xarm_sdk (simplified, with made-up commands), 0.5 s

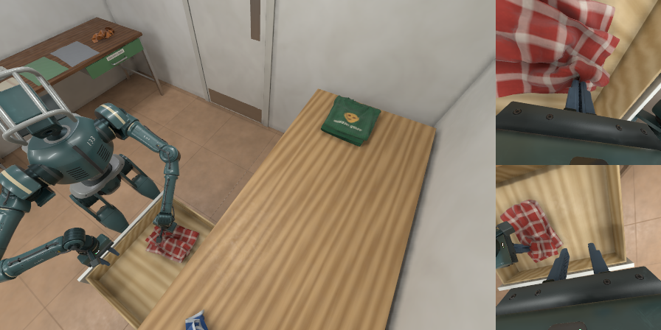R 412 -237 914, 18 0 -98, -1 -100 0, 37. L 409 -4 727, -35 -7 -93, -91 -19 36, 2. Base. Camera 1047 -85 1902, -34 46 -82, 83 55 -4
right.set_servo_cartesian([411.9, -237.4, 914.3, 179.9, -10.1, -0.4])
right.set_gripper_position(286)
left.set_servo_cartesian([409.1, -3.8, 726.5, 159.2, 0.0, -78.1])
left.set_gripper_position(18)
base.move(0.0, 0.0, 0.0)

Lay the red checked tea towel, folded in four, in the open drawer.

right.set_servo_cartesian([411.7, -237.5, 914.3, 179.9, -10.1, -0.4])
left.set_servo_cartesian([400.2, 24.9, 709.3, 160.6, 0.1, -78.1])
left.set_gripper_position(7)
base.move(0.0, 0.2, 0.0)
